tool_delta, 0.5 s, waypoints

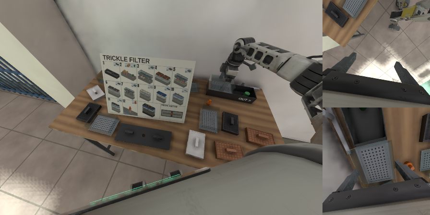R 360 432 493, 0 100 0, -28 0 -96, 103. L -433 228 40, 0 100 0, 26 0 -97, 110. Base. Head -15 54. Camera 511, 0 81 59, 100 0 0

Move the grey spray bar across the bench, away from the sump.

R519495450500503491500 L500500500
